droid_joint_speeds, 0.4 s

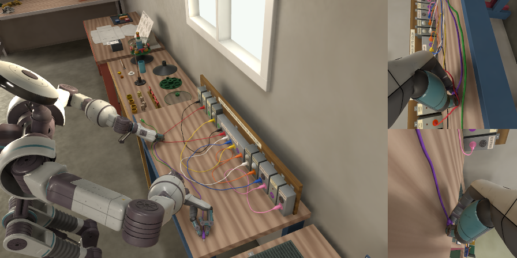R joints 116 51 -124 116 32 -106 76, 622 -420 18, -23 -75 -63, 95 -32 4, 0, tips 22 45 153, 24 73 156, 8 54 91. L joints 48 69 -53 131 -1 -48 10, 626 287 17, 66 41 -63, -55 83 -4, 0, tips 19 -46 154, 24 -74 157, 9 -54 92. Torso joints 461. Base. Camera 375 -1187 1194, 24 76 -61, 93 -35 -7

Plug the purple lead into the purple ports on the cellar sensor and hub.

[0.13, 0.06, -0.06, 0.10, -0.09, 0.09, -0.14, 1.00, 0.000, -0.011, 0.004, -0.003, 0.013, 0.005, 0.002, 0.001, -0.011, 0.20, 0.10, -0.08, -0.21, 0.35, 0.54, -0.35, 1.00, 0.003, -0.022, -0.007, 0.004, 0.023, -0.008, 0.000, 0.000, -0.013, -0.001, 0.000, 0.000, 0.000]
